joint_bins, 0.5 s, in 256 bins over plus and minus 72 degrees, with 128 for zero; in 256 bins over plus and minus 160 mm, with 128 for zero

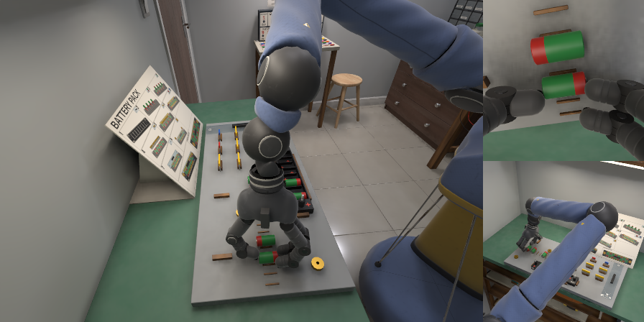R joints -48 135 47 109 -54 22 15, 772 -273 866, 13 22 -97, -74 67 5, 33, tips 0 -29 159, 15 28 160, -15 26 160. Torso joints 469. Base. Camera 930 -92 1332, -40 -66 -64, -83 55 -5

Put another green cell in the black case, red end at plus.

131 127 128 129 126 130 128 22 128 134 125 128 121 125 128 121 125 128 128 128 128
